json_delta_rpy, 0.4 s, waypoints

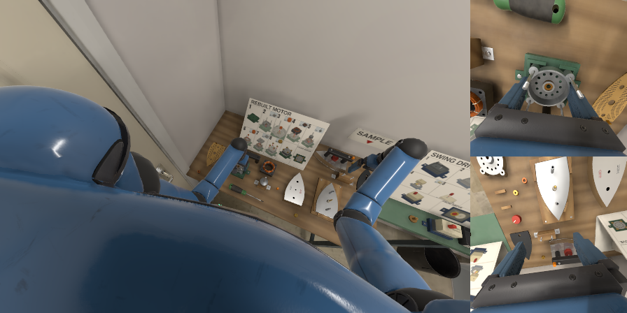R 566 -382 212, 0 0 -100, 0 100 0, 94. L 442 169 44, 1 0 -100, 0 100 0, 77. Base. Camera 88 26 903, 41 19 -89, 42 -91 0

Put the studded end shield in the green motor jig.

{"right": {"position": {"x": 0.2, "y": 0.1, "z": -0.3}}, "left": {"position": {"x": -0.7, "y": 0.3, "z": -1.1}, "rotation": {"roll": 0.0, "pitch": 0.1, "yaw": 0.0}, "grip": 1.00}, "base": {"forward": 0.0, "left": 0.1, "turn_left": 0.0}}
